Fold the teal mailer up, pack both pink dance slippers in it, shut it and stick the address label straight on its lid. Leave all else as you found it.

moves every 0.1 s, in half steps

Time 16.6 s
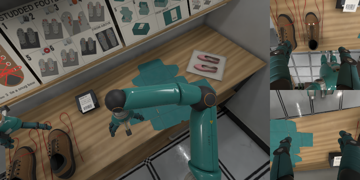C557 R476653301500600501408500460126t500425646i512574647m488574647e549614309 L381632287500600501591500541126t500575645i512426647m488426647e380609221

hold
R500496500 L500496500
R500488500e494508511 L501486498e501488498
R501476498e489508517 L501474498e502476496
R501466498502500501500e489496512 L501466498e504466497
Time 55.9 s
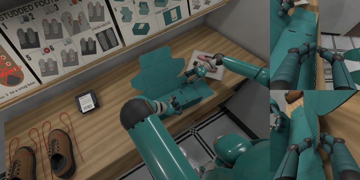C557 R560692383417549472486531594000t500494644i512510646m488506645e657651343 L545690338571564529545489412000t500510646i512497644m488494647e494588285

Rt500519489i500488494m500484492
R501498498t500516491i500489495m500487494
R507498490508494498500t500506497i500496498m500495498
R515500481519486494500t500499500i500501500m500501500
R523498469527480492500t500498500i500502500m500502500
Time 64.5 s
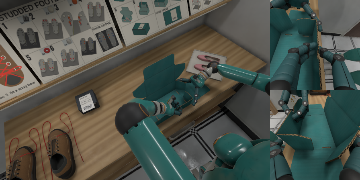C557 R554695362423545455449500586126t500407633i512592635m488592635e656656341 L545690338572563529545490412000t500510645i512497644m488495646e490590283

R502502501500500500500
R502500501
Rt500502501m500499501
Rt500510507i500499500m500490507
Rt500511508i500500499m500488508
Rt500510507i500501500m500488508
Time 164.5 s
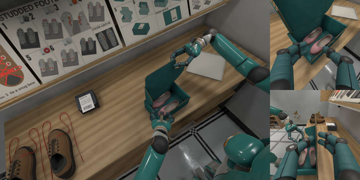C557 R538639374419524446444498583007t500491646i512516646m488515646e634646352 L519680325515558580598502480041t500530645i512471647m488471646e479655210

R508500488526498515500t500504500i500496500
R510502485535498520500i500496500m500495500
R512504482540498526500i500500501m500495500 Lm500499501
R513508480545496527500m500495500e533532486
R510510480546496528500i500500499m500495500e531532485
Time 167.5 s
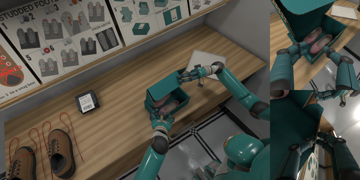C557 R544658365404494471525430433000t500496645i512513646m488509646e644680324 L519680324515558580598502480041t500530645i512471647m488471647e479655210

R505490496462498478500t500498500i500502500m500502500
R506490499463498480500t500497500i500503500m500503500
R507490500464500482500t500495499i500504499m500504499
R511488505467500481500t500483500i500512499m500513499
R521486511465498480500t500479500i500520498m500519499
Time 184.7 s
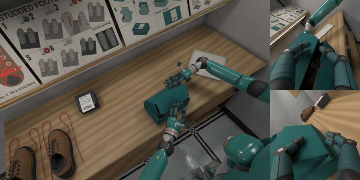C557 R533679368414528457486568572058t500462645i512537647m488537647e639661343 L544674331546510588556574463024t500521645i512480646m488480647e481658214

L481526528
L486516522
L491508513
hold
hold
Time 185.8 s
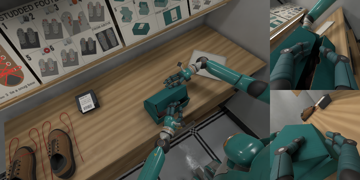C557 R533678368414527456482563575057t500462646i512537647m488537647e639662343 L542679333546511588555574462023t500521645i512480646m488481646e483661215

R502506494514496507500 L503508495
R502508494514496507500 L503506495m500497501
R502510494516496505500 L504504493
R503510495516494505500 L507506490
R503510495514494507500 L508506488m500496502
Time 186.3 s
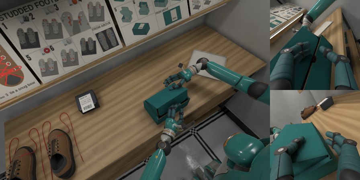C557 R533679367414527457475552582058t500462646i512537647m488537647e640663342 L543682331546511588555574462022t500521645i512480646m488482646e484663213

R502510494514496507500t500499499 L505498484
R502512494516496505500 L505490477m500496502
R503514495517494506500 L501484465m500499500
R504518493519494508500 L493478452m500501499
R503518495516494505500t500501500 L473468442m500502499
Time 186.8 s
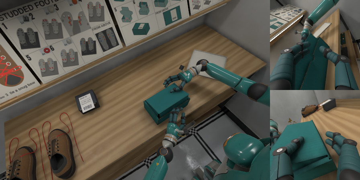C557 R533682366414527457468538587059t500461645i512537647m488537647e640665341 L543678323546511588555574462024t500521645i512480646m488479647e483660206

R502516497511496505500 L454462439
R501516498509498504500 L443460441
R503518499506498502500 L441462445
R502514501 L450468456e504470436
R502512501503500499500t500501501 L465478470e508484455
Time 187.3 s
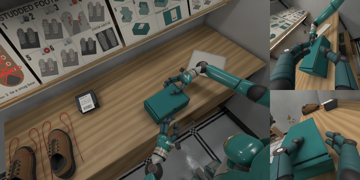C557 R534685365414527456465531588059t500461645i512537647m488537647e639666340 L529668307546511588555574462023t500521645i512480646m488480647e480648186

R502510501 L483490486
Rt500502501
hold
Rt500502500
R499504502t500501500i500501500m500501500 L497500501t500501500i500499500m500499500
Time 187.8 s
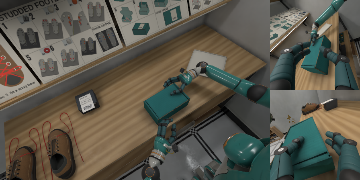C557 R534685365414527456465531588058t500461646i512537647m488537647e639666340 L527667305547511588555574462023t500521645i512480646m488480647e480647183

R501496503 L480500506499498502500
R501486506t500501499 L458500513497494508500
R502468508e510486514 L430496523496490514500
R502454508t500499499e511480517 L404496530495486518500
R505450508504498498500t500499500 L389498535494484520500
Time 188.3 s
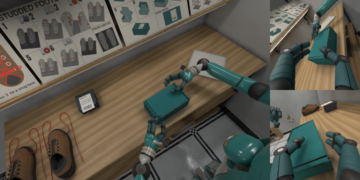C557 R534679366414528457465530589058t500462645i512537646m488538647e641663342 L512666310539517591551578463025t500522645i512479646m488479647e477640185

R508450510506496494500t500499500 L383498536494484520500
R512456510513492487500 L382498538493484522500
R515460510521488483500 L379498538493482522500
R520462510526486479500 L379496538493482522500
R521464509528484475500 L381498537493482522500
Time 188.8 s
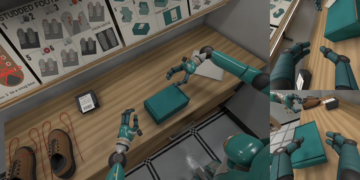C557 R537668369421542455461522590059t500461645i512537646m488538647e643652350 L481666319522528594541584465025t500522645i512479646m488479647e471628194

R521464509529484474500 L381496537493482522500
R522466507530484472500 L381498537492482523500
R521466509530484472500 L381498540492480523500
R521466509529484474500 L381498540493480522500
R520468506526484474500 L388498537494482520500
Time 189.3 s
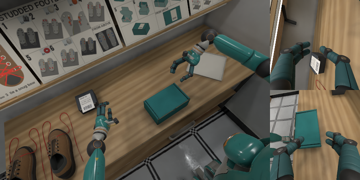C557 R544658372444574463451506587059t500461645i512537646m488538647e640635357 L444665330497537593527590465025t500522645i512479646m488479647e468621208

R517472506524486478500 L398500532494486520500e500506555
R513478506518490483500 L421500525495488516500
R509486504513494487500 L449502517496490509500
R506490502507496493500 L475498510
hold
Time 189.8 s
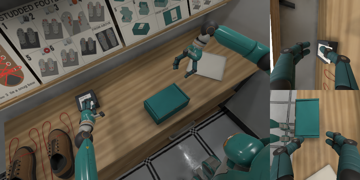C557 R548653373459587472444500583059t500461645i512537646m488538647e637627359 L425664336484539591520591464025t500522645i512479646m488479647e468622219

hold
hold
hold
B499504499
B497511497
B496519495
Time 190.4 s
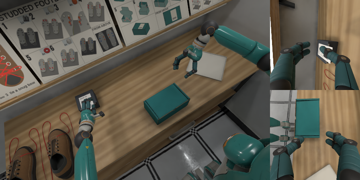C557 R548653372459587472444500583059t500461645i512537646m488538647e636627357 L424664336484539590519591464025t500522645i512479646m488479647e466622218

L496502495 B494525494
B493529493
B493531492
B493531492
B493528493
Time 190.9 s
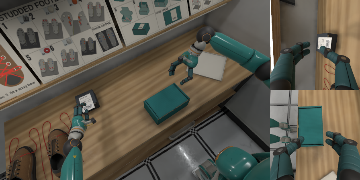C557 R541653363458587473446500584059t500461645i512537646m488538647e628627344 L416664329486539591519591464025t500522645i512479646m488479647e455622210

B494523495
B496516496
B498508498
R502502504
hold
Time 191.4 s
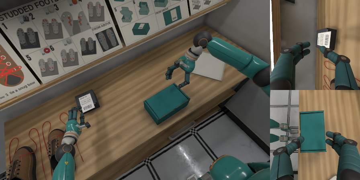C557 R536653356458587474447500585059t500461645i512537646m488538647e624627338 L411664324487539591518591463025t500522645i512479646m488479647e449622206

hold
hold
hold
hold
hold
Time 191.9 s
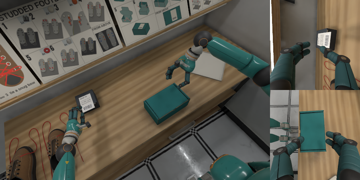C557 R536653357458587474447500585059t500461645i512537646m488538647e624627338 L411664325487539591518591463025t500522645i512479646m488479647e449622206

R500504500 L502522501
R500510500 L502542501
R498514499 L502552501499498502500
R498510499 L502546501
L502528501
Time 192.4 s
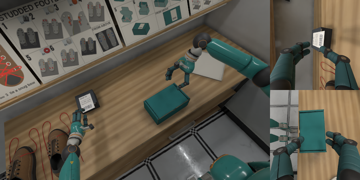C557 R536655357458587474447500585059t500461645i512537646m488538647e624628338 L412674325486540591518591463025t500522645i512479646m488479647e450629207

hold
L500500500
hold
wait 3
L500498500
hold
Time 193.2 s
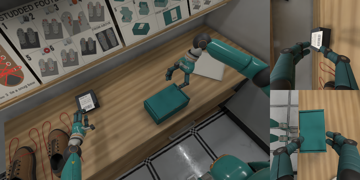C557 R536656357458587474447500585059t500461645i512537646m488538647e624628338 L412675325486540591518591463025t500522645i512479646m488479647e451630208

hold
hold
L501512505503500502500
L503526511508500502500
R500502500 L505542519510502503500
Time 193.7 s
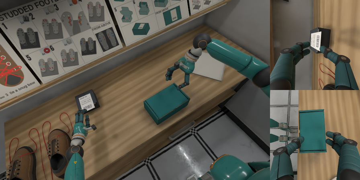C557 R536656356458587474447500585059t500461645i512537646m488538647e624628338 L412679327486536592516593466025t500522645i512479646m488479647e452635208

L502546524511502504500
L499540530511500504500
L497528533507500504500
L496514535503500502500
L496504535
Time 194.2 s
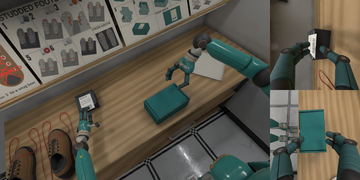C557 R536656357458587474447500585059t500461645i512537646m488538647e624628338 L412687336486530595513595472025t500522645i512479646m488479647e461649220

L495502527502498501500
L496500519
L498500508
hold
L500502500
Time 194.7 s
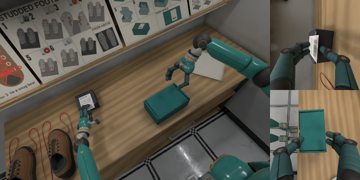C557 R536656356458587474447500585059t500461645i512537646m488538647e624628338 L411687339486529595513595473025t500522645i512479646m488479647e463649227

hold
hold
Lt500497500i500504500m500504500
Lt500496500i500505500m500505500
Lt500496500m500505500
Lt500496500i500505500m500505500
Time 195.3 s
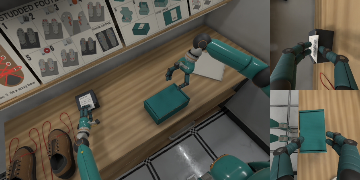C557 R536656356458587474447500585059t500461645i512537646m488538647e624628338 L411687339486529595513595473017t500518645i512483646m488483647e463649227

Lt500496500i500505500m500505500
Lt500496500i500505500m500505500
Lt500496500i500505500m500505500
Lt500496500i500505500m500505500
Lt500496500i500505500m500505500
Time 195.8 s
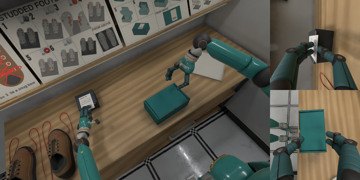C557 R536656356458587474447500585059t500461645i512537646m488538647e624628338 L411687339486529595513595473004t500512645i512490647m488490647e463649227

Lt500496500i500505500m500505500
Lt500496500i500505500m500505500
Lt500496500
Lt500497499i500503499m500504498
Lt500488494i500508496m500510495
Lt500481489i500515492m500517491
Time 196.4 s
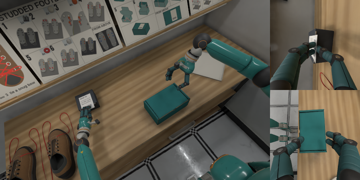C557 R536656356458587474447500585059t500461645i512537646m488538647e624628338 L411687339485529595513595473000t500509645i512495647m488493647e463649227

Lt500479487i500516491m500518490
Lt500479488i500517491m500519490
hold
Lm500518491
Li500516492
hold
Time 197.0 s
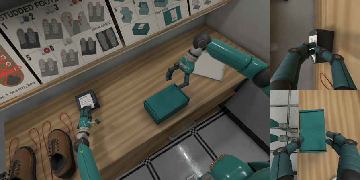C557 R536656357458587474447500585059t500461645i512537646m488538647e624628338 L411687339485529595513595473000t500507644i512496646m488494646e463649227

L501500498
L501496498498500499500
L501490498497500498500
L502478501494502499500
L501468503492502498500
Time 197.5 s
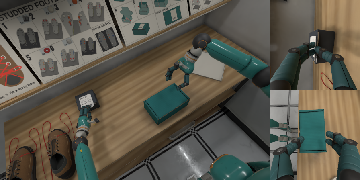C557 R536656357458587474447500585059t500461645i512537646m488538647e624628338 L411684339486532594514594470000t500507644i512495646m488495646e462646226

L496458507491500495500
L495454513491500495500
L493448517494500499500
L494444515
L504442509507500504500
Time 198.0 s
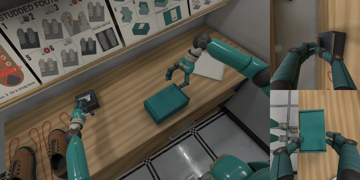C557 R536656357458587474447500585059t500461645i512537646m488538647e624628338 L410670343487536592516593466000t500507644i512495646m488495646e457634227

L518442506513500505500
L547458500515498506500
L575468495515498506500
L596486494
L605494495504498500500
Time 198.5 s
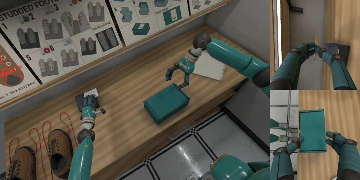C557 R536656356458587474447500585059t500461645i512537646m488538647e624628338 L428661343484525595512597477000t500507644i512495646m488495646e452625217

R500500500 L611500493
L619504491500498500500
L623502492502496501500
L625502493
L625500493501498503500e511492537
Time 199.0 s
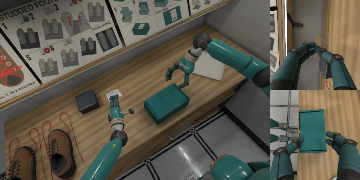C557 R536656356458587474447500585059t500461645i512537646m488538647e624628338 L462661341481523595512597479000t500507644i512495646m488495646e451614221

L624498494502498501500e516498544
L624500494502496501500e521510552
L624502494e528520558
L622504493502498501500t500481489i500517491e534526564
L620504494502496501500e541532568
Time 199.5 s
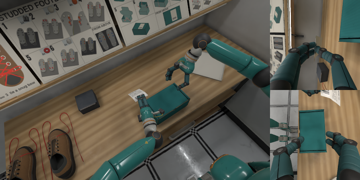C557 R536656356458587474447500585059t500461645i512537646m488538647e624628338 L496662339478522595511597480000t500507644i512495646m488495646e458617236

L618512493502496501500e551540572
L617514495e559542570
R498498499 L612516494502498501500e565544566
L604516494502496501500e569544560
L585514494e560536547
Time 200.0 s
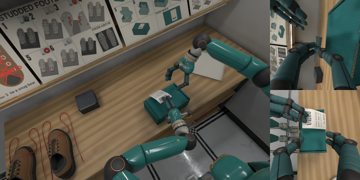C557 R536656356458587474447500585059t500461645i512537646m488538647e624628338 L527666338475520595511598482000t500507644i512495646m488495646e474629254

L560508496e544524531
L533506499e527514518
Le512504507
L502500501
L500500500
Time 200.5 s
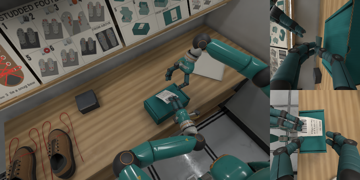C557 R536656356458587474447500585059t500461645i512537646m488538647e624628338 L533666338475520595511598482000t500507644i512495646m488495646e481632259

hold
L502504501
L503508502498500499500
L504512505497500498500
L504516505495502497500
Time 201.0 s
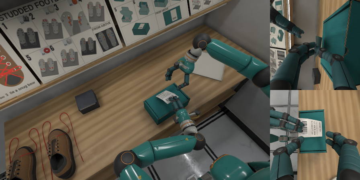C557 R536656356458587474447500585059t500461645i512537646m488538647e624628338 L534669338475522594512597480000t500507644i512495646m488495646e481633259

L506518506493502496500
L506518506493502496500
L505518503495502497500
L503518499495502497500e501500498
L504516498493502496500
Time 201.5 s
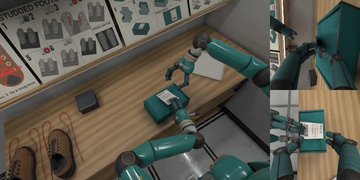C557 R536656356458587474447500585059t500461645i512537646m488538647e624628338 L535674339478528593514596475000t500507644i512495646m488495646e482635259

L502514497493500496500
L502516497493500496500
L501510498
L500504500498500499500
hold
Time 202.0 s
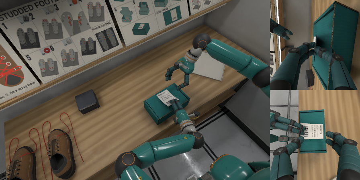C557 R536656356458587474447500585059t500461645i512537646m488538647e624628338 L535677339479533592517594471000t500507644i512495646m488495646e482635258

hold
L500494500
L500486500500498500500
L500484500500496500500
L500486500500496500500
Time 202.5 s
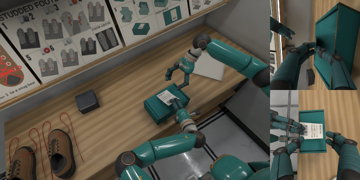C557 R536656356458587474447500585059t500461645i512537646m488538647e624628338 L535674339477533592517594471000t500507644i512495646m488495646e482634259

L500492500500496500500
L500498500500494500500
L500506500e508502507
L500514500500498500500e507504504
L499516502500498500500
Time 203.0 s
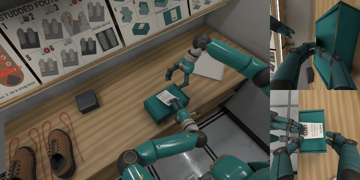C557 R536656356458587474447500585059t500461645i512537646m488538647e624628338 L535675339474533591519594472000t500507644i512495646m488495646e483635260

L500514500
hold
R501502498 L500502500
hold
hold
